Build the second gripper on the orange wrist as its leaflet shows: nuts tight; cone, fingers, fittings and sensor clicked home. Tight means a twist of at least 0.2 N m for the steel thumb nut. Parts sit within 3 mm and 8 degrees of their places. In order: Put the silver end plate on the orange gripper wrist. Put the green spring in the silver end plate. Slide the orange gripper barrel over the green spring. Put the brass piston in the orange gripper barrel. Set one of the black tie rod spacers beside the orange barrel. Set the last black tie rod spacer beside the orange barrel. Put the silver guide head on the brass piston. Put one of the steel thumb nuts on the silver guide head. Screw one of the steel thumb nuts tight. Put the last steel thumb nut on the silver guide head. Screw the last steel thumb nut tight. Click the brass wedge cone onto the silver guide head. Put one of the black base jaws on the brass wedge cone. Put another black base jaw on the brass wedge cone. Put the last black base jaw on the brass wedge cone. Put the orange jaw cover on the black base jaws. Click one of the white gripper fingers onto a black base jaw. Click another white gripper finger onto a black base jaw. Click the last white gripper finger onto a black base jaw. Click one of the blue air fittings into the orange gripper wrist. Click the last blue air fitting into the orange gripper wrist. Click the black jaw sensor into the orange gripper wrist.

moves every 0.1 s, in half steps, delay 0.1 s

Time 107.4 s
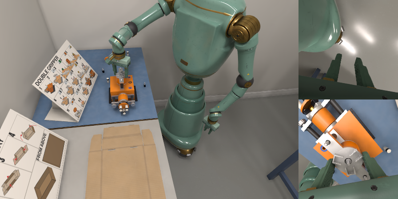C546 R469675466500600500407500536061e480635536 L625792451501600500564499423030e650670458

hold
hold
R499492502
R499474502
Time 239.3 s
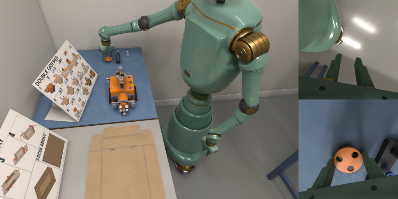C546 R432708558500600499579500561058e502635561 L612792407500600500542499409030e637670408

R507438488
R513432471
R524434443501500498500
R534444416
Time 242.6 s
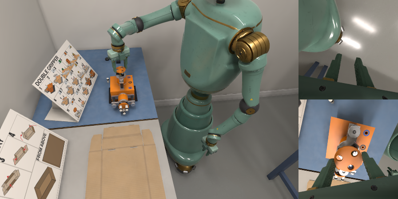C546 R469664465501600499582500557058e490626533 L612792407500600500542499409030e637670408

R500512500
R500512500
R500510500
R500510500
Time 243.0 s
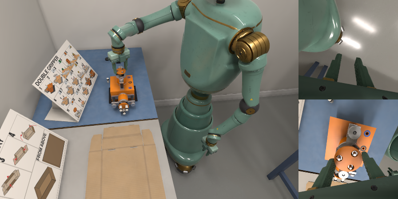C546 R469667465501600499582500557058e491628533 L612792407500600500542499409030e637670408

R502508501
R502506501
hold
R500500500
hold
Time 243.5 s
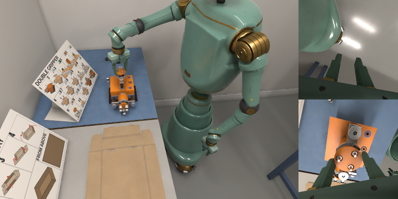C546 R469667465501600499582500557058e492629533 L612792407500600500542499409030e637670408

hold
hold
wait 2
R502500501500500500510
R502500501500500500508
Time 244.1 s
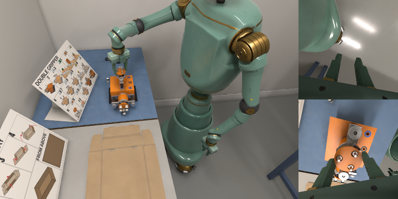C546 R469667465501600499582500557062e491629533 L612792407500600500542499409030e637670408

hold
R500484500
R499462502
R482456520
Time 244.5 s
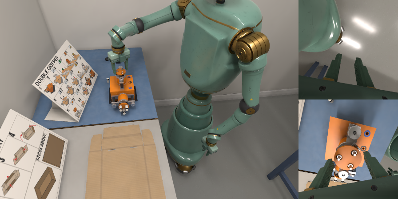C546 R469665465501600499582500557066e491628533 L612792407500600500542499409030e637670408

R459462542502498501495
R438480564
R422500581500498500483e507504538
R415524586500498500500e512522532
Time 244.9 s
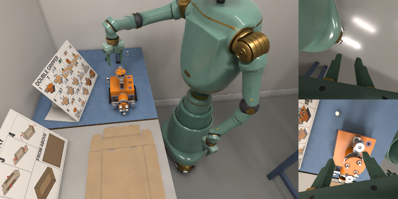C546 R459659476501600499581500558047e489622538 L612792407500600500542499409030e637670408

R420544582502496501487e515530519
R437568566
R459588542501498503500
R480596521501498503500
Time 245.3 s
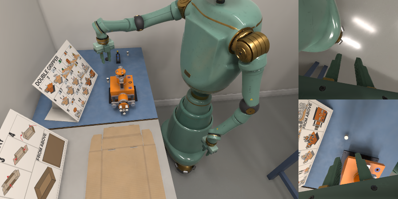C546 R444670491502600500580499560031e492628542 L612792407500600500542499409030e637670408

R493590508501498503500
R499576502501498503500
R501564498501498503500
R501550498
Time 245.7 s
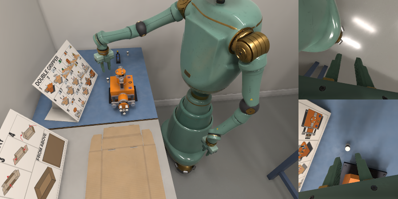C546 R442688494501600500579499561031e496636541 L612792407500600500542499409030e637670408

R501536498
R501520498
R501508498
hold
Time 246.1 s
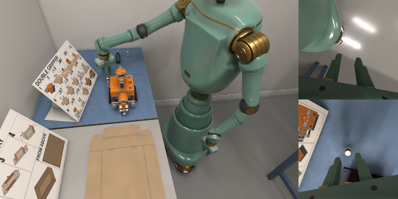C546 R442695493500600500579500561031e498639539 L612792407500600500542499409030e637670408

hold
R500518500
R499536502
R499540502
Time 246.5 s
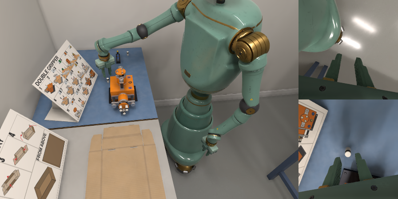C546 R442698493500600500579500561031e498640538 L612792407500600500542499409030e637670408

R500536500
R501528498
R500520500
R499512502
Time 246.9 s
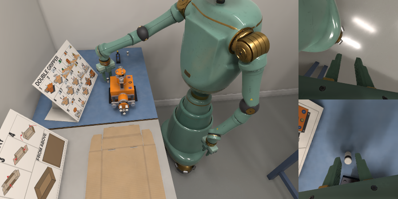C546 R442705493500600500579499561031e499642536 L612792407500600500542499409030e637670408

R500506500
hold
hold
R500498500500500500469
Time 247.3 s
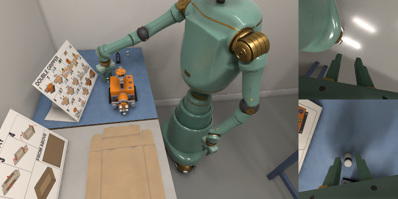C546 R442707493500600500579500562031e499642536 L612792407500600500542499409030e637670408

hold
hold
hold
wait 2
R500478500
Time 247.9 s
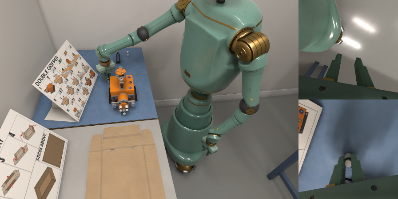C546 R442707493500600500579500562013e499642536 L612792407500600500542499409030e637670408

R501454498
R500434491
R502422479
R505410457
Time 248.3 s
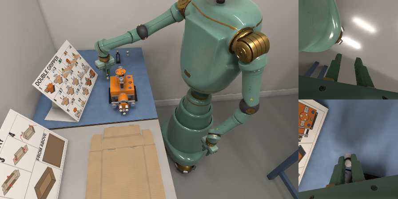C546 R442696492500600500579500561013e498640538 L612792407500600500542499409030e637670408

R508404439
R516406424
R525410420498498499500
R540416431
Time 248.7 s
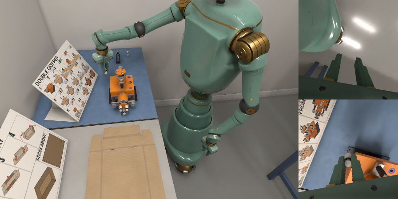C546 R444676478500600500579500562013e494633532 L612792407500600500542499409030e637670408

R553422449
R557434467
R557446479501500498500
R551458485
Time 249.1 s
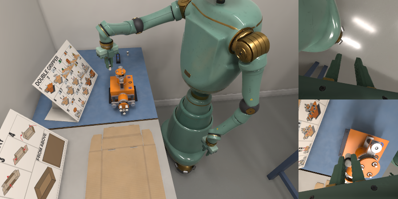C546 R455660468499600499578501562013e490626528 L612792407500600500542499409030e637670408

R545468488
R537484490
R525498495
R513504498
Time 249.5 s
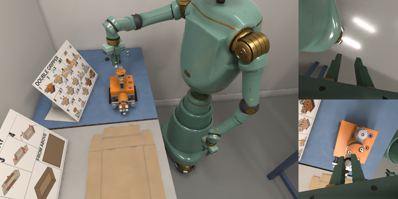C546 R464655465500600500578500562013e488621530 L612792407500600500542499409030e637670408

hold
hold
hold
R499500502
R497504501
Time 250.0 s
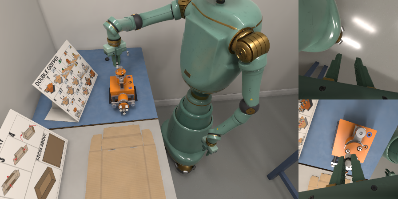C546 R465655465500600500578500562013e488621530 L612792407500600500542499409030e637670408

R497506501501498498500
R500508500
R500510500502500501500
R500512500
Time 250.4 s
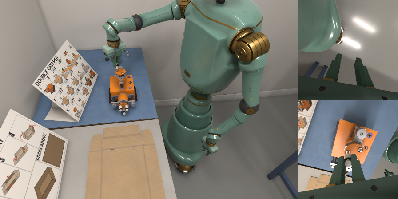C546 R464657465501600500578499563013e489622530 L612792407500600500542499409030e637670408

R500510500
R500510500
R500512500
R502512501
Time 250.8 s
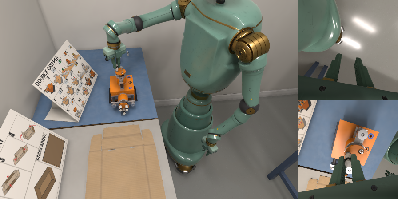C546 R464660465500600501578499562013e489623530 L612792407500600500542499409030e637670408

R502508501
hold
hold
R500506500e505512498
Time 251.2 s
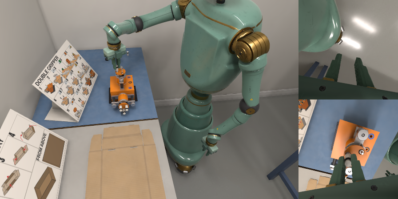C546 R464660465500600501578499562013e490624530 L612792407500600500542499409030e637670408

R500508500
R502512501
R502514501
R500516500
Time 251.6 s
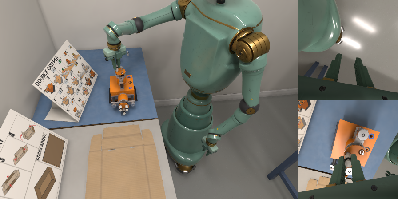C546 R464661465500600501578500562013e490625529 L612792407500600500542499409030e637670408

R500518500
R500516500
R502514501
R502516501
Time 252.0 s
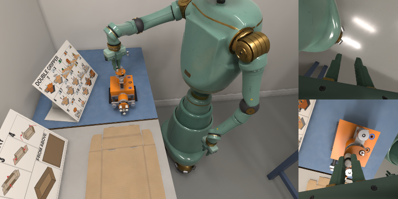C546 R464662465500600501578500562013e490626529 L612792407500600500542499409030e637670408

R502518501
R498500499500500500500
R500500500
hold
hold
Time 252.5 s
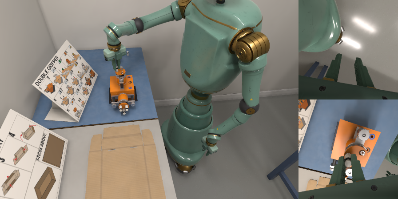C546 R464662465500600501578500562013e490626529 L612792407500600500542499409030e637670408

hold
hold
R500500500501500498510
R500500500501500498509
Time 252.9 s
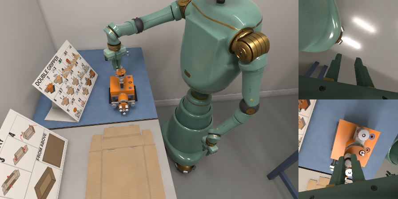C546 R464662465500600501578500562013e490626529 L612792407500600500542499409030e637670408

hold
R502484501
R502464501
R502452501
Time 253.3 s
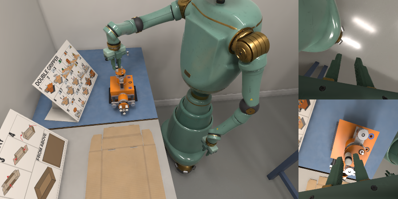C546 R464660465500600501578499562022e490625529 L612792407500600500542499409030e637670408

R502450501
R500454500
R500464500
R500480500
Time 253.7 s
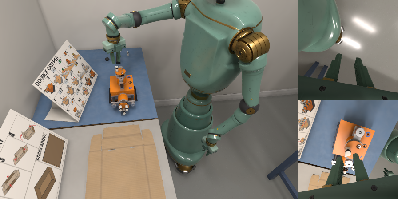C546 R464650465500600501578499562022e487617530 L612792407500600500542499409030e637670408

hold
R502498501
hold
hold
R500500500 B503495505
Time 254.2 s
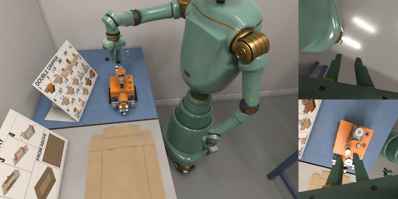C546 R464648465501600501578499562022e486614530 L612792407500600500542499409030e637670408

B509484517
R496502503498500499500 B516471531
B522461543
B526455550
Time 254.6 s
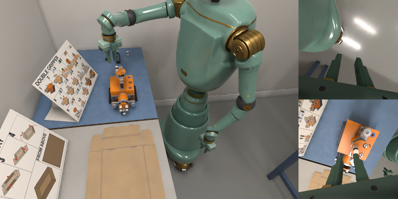C546 R458648462500600501574499567022e478614529 L608792414500600500548500412030e634670414

B527454552
B525457548
B521464540
B514475527
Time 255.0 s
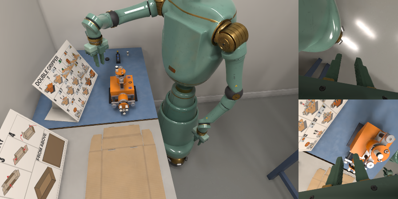C546 R443648454501600501563499578022e454615523 L599792428501600500560499420030e625670432

hold
hold
hold
hold
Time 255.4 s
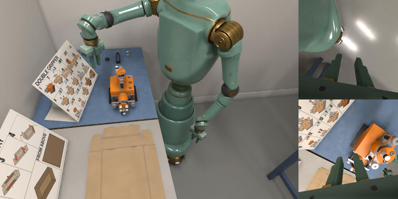C546 R441648451501600501560499580022e446615520 L598792431500600500563500422030e622670438

hold
hold
hold
R495500522500502500500
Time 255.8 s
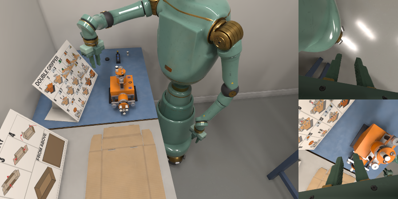C546 R440648452501600501561499580022e446615520 L597792431501600500563499422030e622670438

R484502546500504500500
R477502567500506500500
R472500585500508500500
R465502602500510500500e496504596
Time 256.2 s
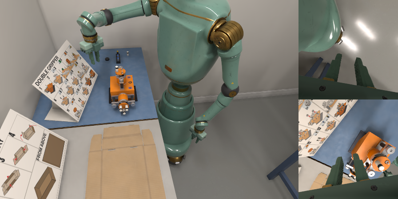C546 R437649462500600500563499577022e444615529 L597792431501600500563499422030e622670438

R461502615500512500503e504504607
R451504621500514500500e510500608
R442504621501516498503e517496600
R433504616501518498500e520494588
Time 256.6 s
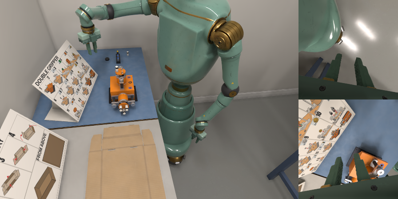C546 R427649487500600500570500571029e445615551 L597792431501600500563499422030e622670438

R426502608502518501500e521492570
R415502602502518501500e517494552
R410504595500518500500e511496531
R406510590500518500500
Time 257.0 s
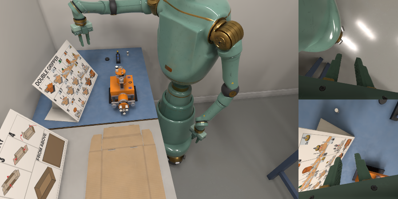C546 R410650510501600500579500561029e449614567 L597792431501600500563499422030e622670438

R406522586501518503503
R422556569501516503500
R440588552501516503500
R466606529501514503500
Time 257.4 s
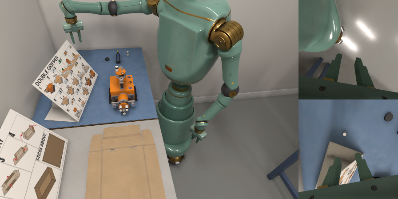C546 R392659527501600499586500550032e450616568 L597792431501600500563499422030e622670438

R485610510501512503500
R497600501501510503500
R499588497501510503500
R500576496
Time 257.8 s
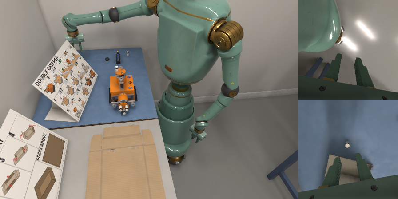C546 R389681530500600500591500542032e452625565 L597792431501600500563499422030e622670438

R502562496500504500500
R501546498
R501532498
R501516498
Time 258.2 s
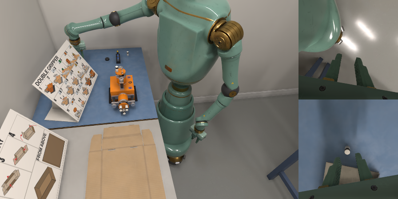C546 R389693530500600500592500540032e453630561 L597792431501600500563499422030e622670438

R501506498
hold
hold
R499518497
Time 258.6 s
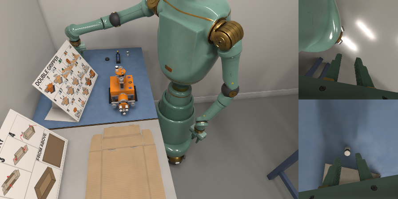C546 R389695530500600500592500540032e453631561 L597792431501600500563499422030e622670438

R496538498
R496544498
R498538499
R500530500501502503500
